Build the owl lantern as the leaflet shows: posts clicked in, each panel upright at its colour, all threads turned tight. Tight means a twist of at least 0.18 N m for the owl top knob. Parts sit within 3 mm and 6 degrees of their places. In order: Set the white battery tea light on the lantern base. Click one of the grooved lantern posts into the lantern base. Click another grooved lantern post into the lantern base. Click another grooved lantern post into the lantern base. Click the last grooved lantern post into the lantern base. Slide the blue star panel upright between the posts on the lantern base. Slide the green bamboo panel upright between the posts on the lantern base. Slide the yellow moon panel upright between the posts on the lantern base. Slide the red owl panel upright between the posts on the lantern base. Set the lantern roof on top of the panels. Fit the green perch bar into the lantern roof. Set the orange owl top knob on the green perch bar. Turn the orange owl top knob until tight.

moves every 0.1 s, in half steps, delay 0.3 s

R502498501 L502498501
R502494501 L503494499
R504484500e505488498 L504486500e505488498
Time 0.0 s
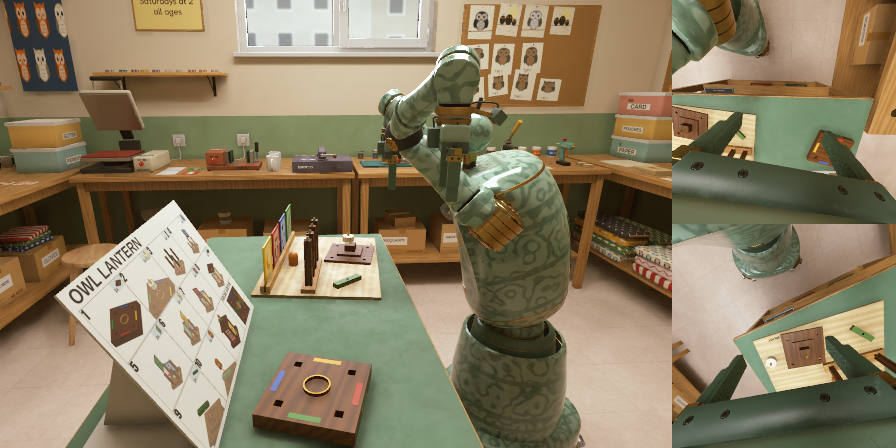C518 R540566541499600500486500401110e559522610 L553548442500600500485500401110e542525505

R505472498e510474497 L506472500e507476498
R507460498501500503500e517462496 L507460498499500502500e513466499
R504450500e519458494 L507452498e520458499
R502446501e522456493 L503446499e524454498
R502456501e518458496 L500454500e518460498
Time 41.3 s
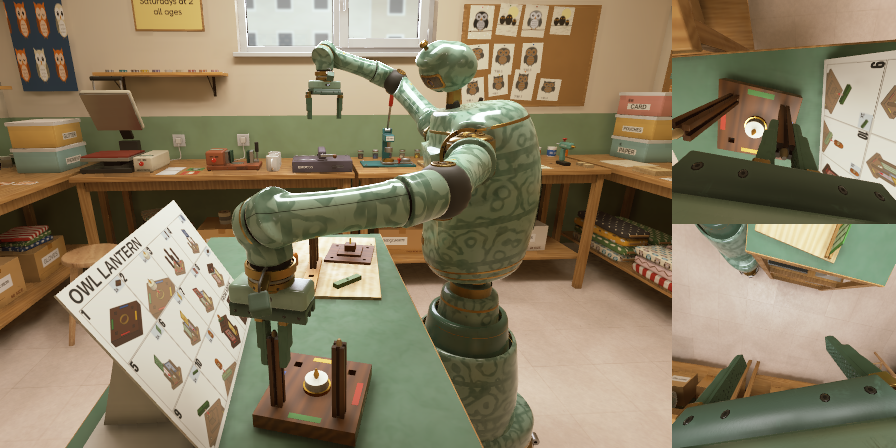C518 R490526637499600499412499452110e557492654 L477596378500600501403500524017e542538409

L501506498
L500500500
L500494500
hold
L502494501
hold
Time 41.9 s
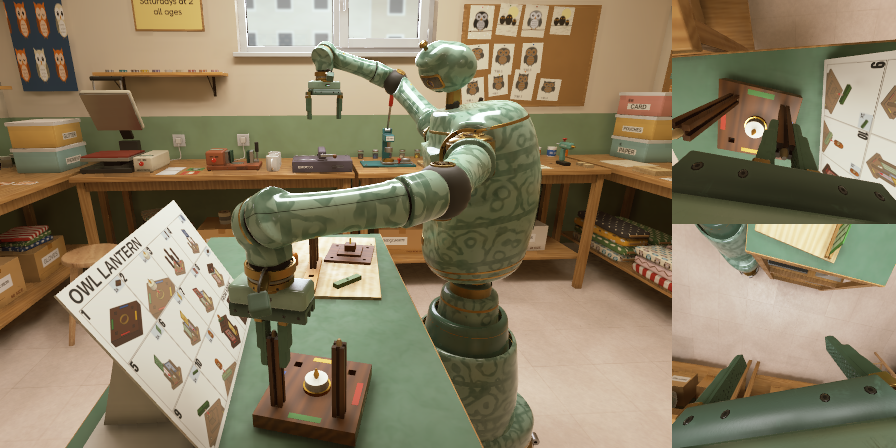C518 R489526636499600500412499452110e557492654 L477596378500600501403500524017e543538408

hold
L502498501
L502500501501500498517
hold
L502498501500500500500
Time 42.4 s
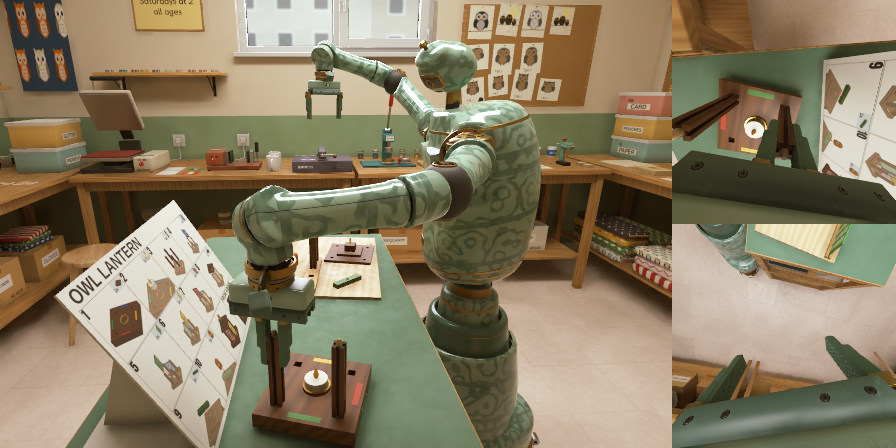C518 R489526636499600500412499452110e557492654 L477596378500600501403500524017e543538408

hold
L500496500
L500482500
L502466501
L503444503
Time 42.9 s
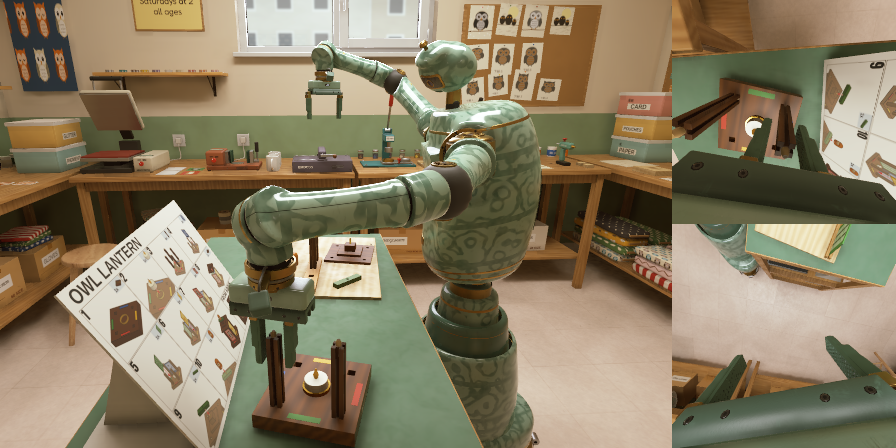C518 R489526636499600500412499452110e557492654 L477595378500600501403500524034e543538408

L503430510
L503446533500498500500
L505470562500496500500
L506486592
L506492614500496500500
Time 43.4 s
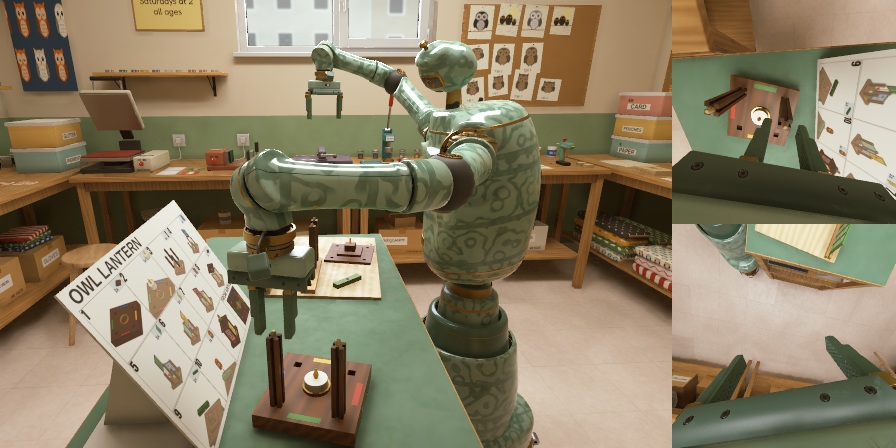C518 R489526636499600500412499452110e557492654 L477581383500600501403500523034e545534407

L507496622501494498500
L507496624503494499500
L506496626503496499500
L507496629503496499500
L507496629502494501500
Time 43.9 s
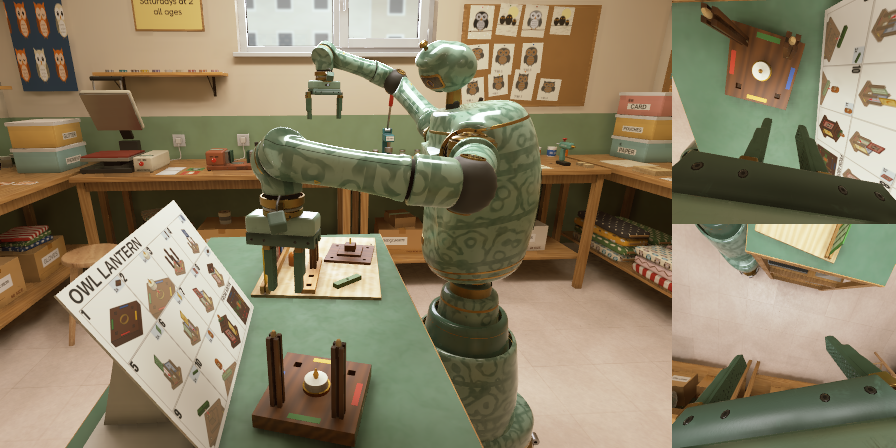C518 R489526637499600500412499452110e557492654 L479579410500600500402500519034e551535405

L507496629502494501500
L507496629503496499500e457494518
L507496629503496499500
L508494627503494499500
L508496627503494499500
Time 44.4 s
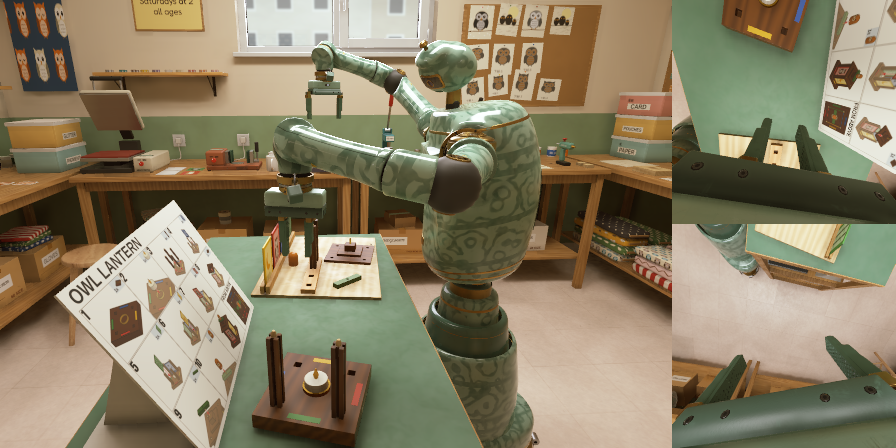C518 R489526636499600500412499452110e557492654 L481578445500600500401500514034e543534408

L507496629503496499500
L507496629503496499500
L508496627501496498500
L509496623500496500500
L509498608502496501500
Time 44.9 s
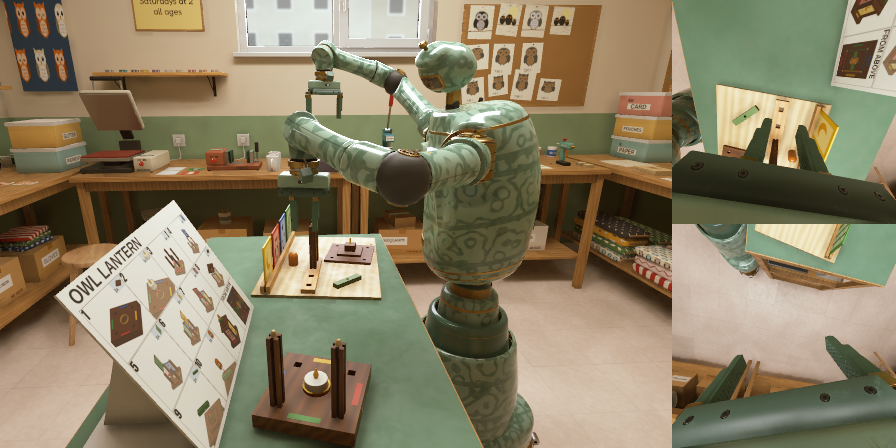C518 R489526636499600500412499452110e557492654 L483577479501600500400501509034e524535421

L506502586503496499500
L503514555
L501524526
L501518509
hold
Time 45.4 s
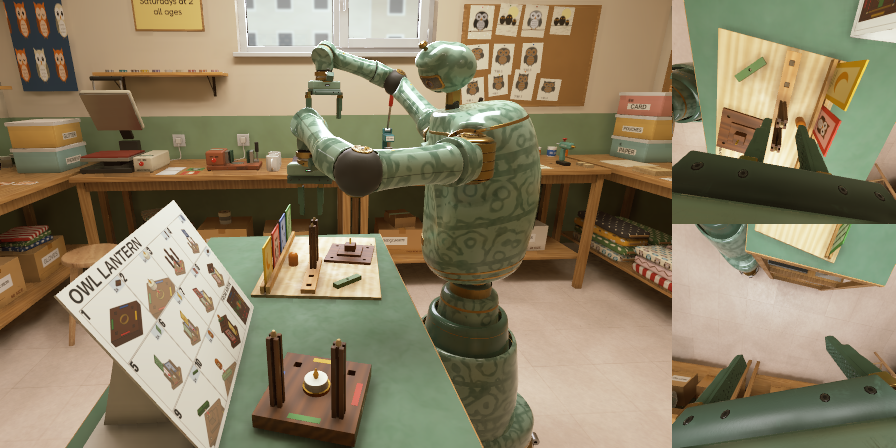C518 R489526637499600500412499452110e557492654 L485577505502600500400502506034e509536438

hold
hold
L501510498
L503524499
L503538499
L500546500
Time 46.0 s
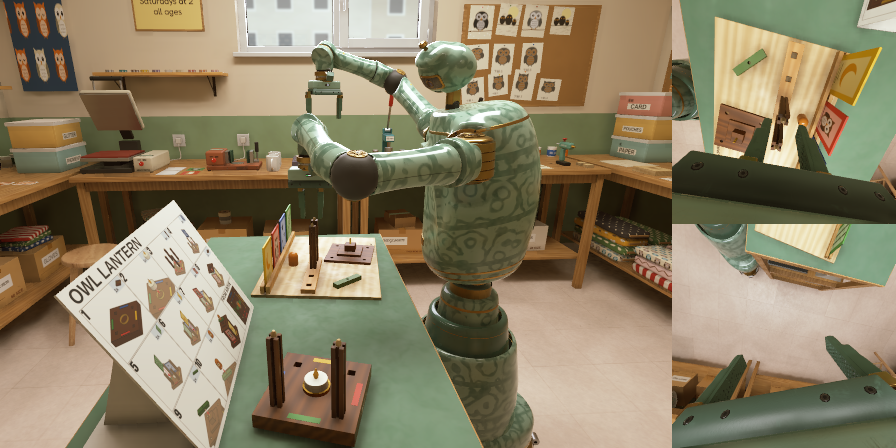C518 R489526637499600500412499452110e557492654 L485580506502600500400502506034e509538439

L500550500
L502548501
L503538499
L501528498
hold
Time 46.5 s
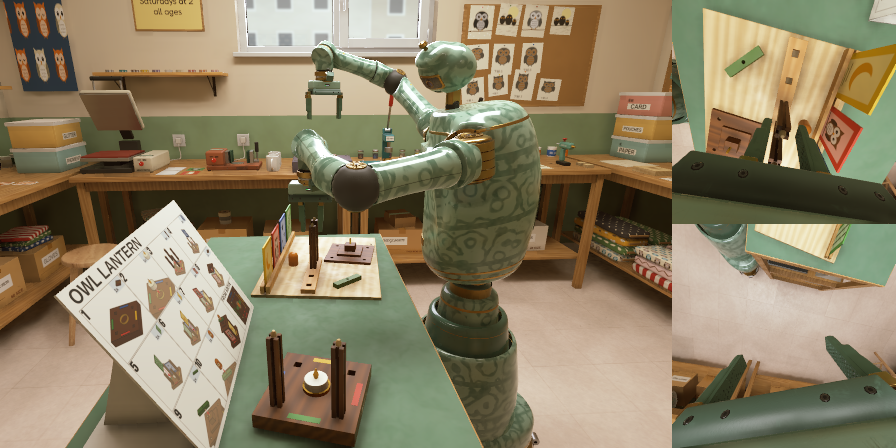C518 R489526637499600500412499452110e557492654 L485592506502600500400502506034e510546438

L502502501
hold
L502500501500500500466
hold
hold
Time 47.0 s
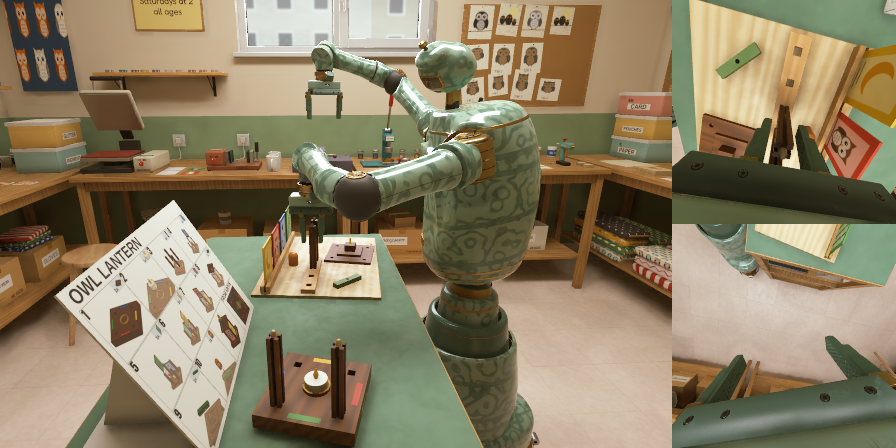C518 R489526637499600500412499452110e557492654 L485597506502600501400502506034e511548438

hold
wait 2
L500482500
L501460496
L505432481
L509416459
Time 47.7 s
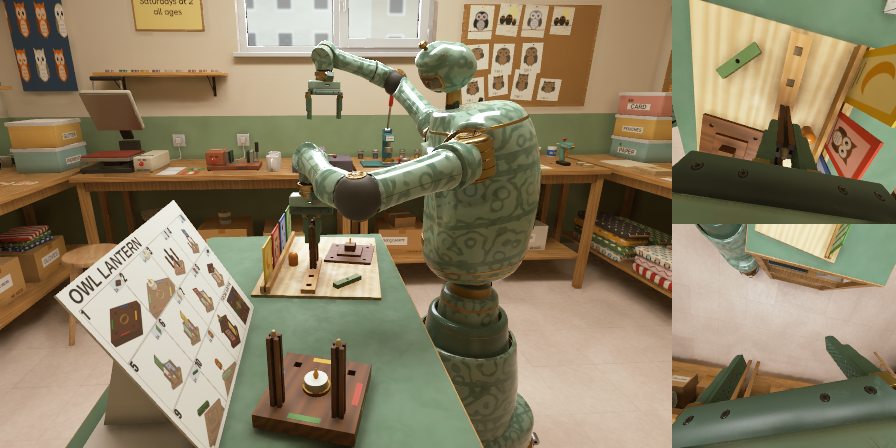C518 R489526636499600500412499452110e557492654 L485596506502600501400502506017e510547438

L517438425500504500500
L522470395500506500500
L524494379500506500500
L526506375500506500500
L527510376498506499500
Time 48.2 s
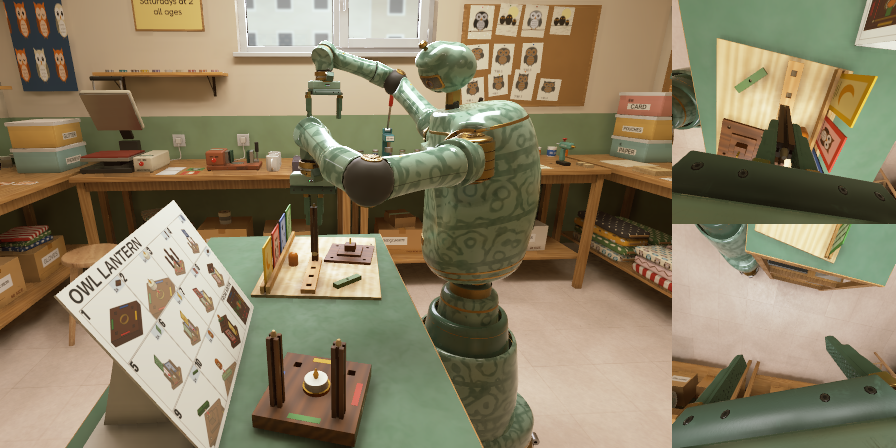C518 R489526637499600499412499452110e557492654 L488580490501600501400501508017e519538425

L526512375498506499500
L526512375498504499500
L526510375498504499500
L526510375497506501500
L526510375499506502500
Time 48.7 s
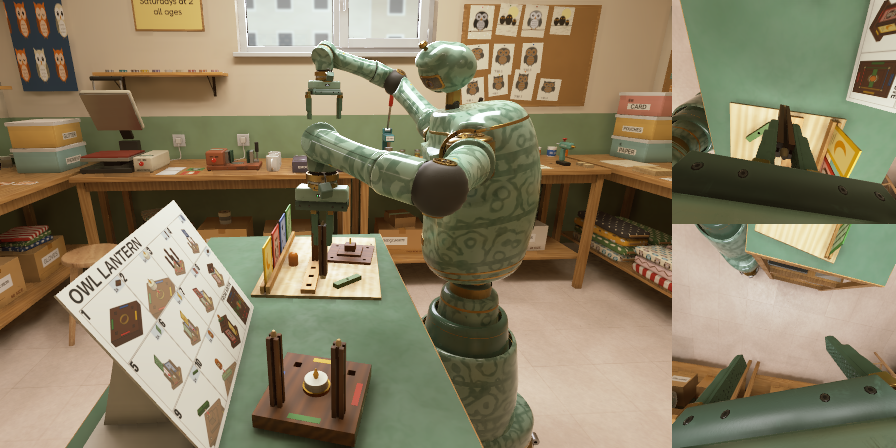C518 R489526636499600499412499452110e557492654 L495583456501600501401501514017e547537406

L526510375500506500500
L526510375498506499500
L526510375497506501500
L526510379497506501500
L523510393498504499500e532502499
